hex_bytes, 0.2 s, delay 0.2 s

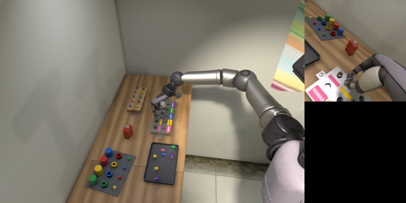R -18 809 817, 0 94 -34, -100 0 -1, 5, tips 13 26 105, 13 49 106, 6 38 54, -8 35 48. Base. Camera 889, -4 66 75, 100 6 0

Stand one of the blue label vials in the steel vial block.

7188237EC759920931FFF800800800800800800800800800800800800800800800
